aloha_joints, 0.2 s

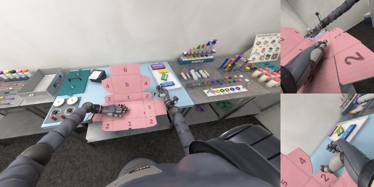R joints -9 10 12 96 90 -12 11, 560 -308 943, 79 62 -4, 62 -79 -3, 62, tips 15 8 124, 21 85 126, 4 85 125, -13 86 121, -27 88 109. L joints 44 22 -64 58 115 -65 -90, 494 29 824, -15 -36 -92, 11 92 -38, 28, tips 55 -104 74, 27 -144 97, 4 -150 106, -19 -139 104, -40 -123 85. Torso joints 785. Base. Head -19 50. Camera 123 -25 1492, 61 -21 -76, -33 -94 0
[0.769, 0.390, -1.115, 1.014, 2.011, -1.130, -1.566, 0.29, 0.055, -0.104, 0.074, 0.027, -0.144, 0.097, 0.004, -0.150, 0.106, -0.019, -0.139, 0.104, -0.040, -0.123, 0.085, -0.158, 0.171, 0.209, 1.683, 1.573, -0.208, 0.191, 0.65, 0.015, 0.008, 0.124, 0.021, 0.085, 0.126, 0.004, 0.085, 0.125, -0.013, 0.086, 0.121, -0.027, 0.088, 0.109, 0.785, 0.000, 0.000, 0.000, -0.335, 0.866]

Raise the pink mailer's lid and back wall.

[0.776, 0.378, -1.111, 1.003, 2.002, -1.128, -1.598, 0.31, 0.055, -0.104, 0.075, 0.027, -0.143, 0.097, 0.004, -0.154, 0.102, -0.019, -0.139, 0.104, -0.041, -0.123, 0.086, -0.156, 0.212, 0.216, 1.718, 1.221, -0.291, 0.458, 0.65, 0.015, 0.008, 0.125, 0.021, 0.086, 0.126, 0.004, 0.086, 0.125, -0.013, 0.086, 0.121, -0.027, 0.088, 0.109, 0.785, 0.000, 0.000, 0.000, -0.333, 0.866]
